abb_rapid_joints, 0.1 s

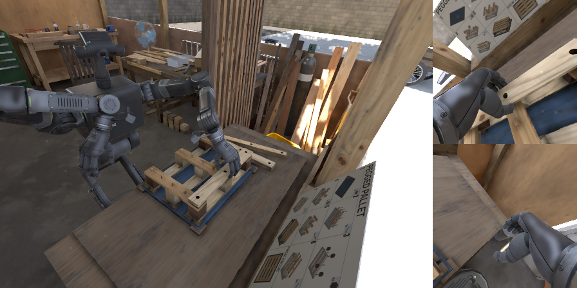R joints 145 39 -118 131 -76 104 -34, 346 -226 210, 0 0 -100, 37 -93 0, 62, tips 15 8 125, 21 85 126, 4 85 126, -12 85 122, -27 88 109. L joints 113 22 -111 76 77 -59 61, 650 101 140, 1 0 -100, -100 0 -1, 45, tips 15 -17 124, 21 -77 125, 4 -77 125, -12 -77 121, -28 -74 110. Torso joints 248. Base. Camera 980 -443 726, -47 67 -58, 80 60 5
T_ROB_R: MoveAbsJ [145.3,38.9,-117.9,130.8,-76.1,103.8,-34.0], vmax, fine, tool0;
T_ROB_R: g_MoveTo 62.1;
T_ROB_R: Set_thumb [15.0,8.1,124.8];
T_ROB_R: Set_index [20.7,85.1,125.6];
T_ROB_R: Set_middle [3.7,85.3,125.6];
T_ROB_R: Set_ring [-12.1,85.3,121.5];
T_ROB_R: Set_little [-27.5,88.3,109.4];
T_ROB_L: MoveAbsJ [112.7,22.3,-110.8,75.9,77.0,-58.9,60.6], vmax, fine, tool0;
T_ROB_L: g_MoveTo 44.6;
T_ROB_L: Set_thumb [15.4,-17.5,124.3];
T_ROB_L: Set_index [20.5,-77.0,125.2];
T_ROB_L: Set_middle [4.2,-77.2,125.4];
T_ROB_L: Set_ring [-12.1,-77.2,121.4];
T_ROB_L: Set_little [-27.7,-74.3,109.6];
Set_torso [247.6];
Set_base [0.0,0.0,0.0];

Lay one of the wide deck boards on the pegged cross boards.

T_ROB_R: g_MoveTo 62.4;
T_ROB_R: Set_thumb [15.0,8.0,124.8];
T_ROB_R: Set_index [20.7,85.3,125.6];
T_ROB_R: Set_middle [3.7,85.5,125.7];
T_ROB_R: Set_ring [-12.0,85.5,121.6];
T_ROB_R: Set_little [-27.5,88.2,109.4];
T_ROB_L: MoveAbsJ [111.9,22.3,-111.1,76.2,76.1,-58.4,61.4], vmax, fine, tool0;
T_ROB_L: g_MoveTo 29.8;
T_ROB_L: Set_thumb [16.1,-41.5,119.2];
T_ROB_L: Set_index [21.1,-65.6,123.4];
T_ROB_L: Set_middle [4.3,-69.8,123.4];
T_ROB_L: Set_ring [-12.6,-73.5,121.0];
T_ROB_L: Set_little [-27.7,-74.2,109.6];
Set_base [0.0,0.1,0.0];
